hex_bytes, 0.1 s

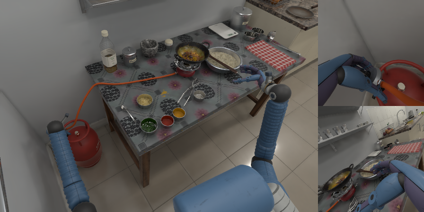R 465 675 796, -79 35 50, 54 2 84, 116, tips 15 -27 139, 23 111 142, 6 111 142, -11 112 137. L -582 1140 683, 18 94 29, 97 -12 -22, 72, tips 15 4 144, 23 -83 143, 6 -84 143, -10 -80 138. Camera 1633, 4 77 64, 100 -5 0

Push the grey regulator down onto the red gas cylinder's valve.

80080080080080080000080080080080080080080080080080080080081A7CE848800800800823800800800800800800800800800800800800
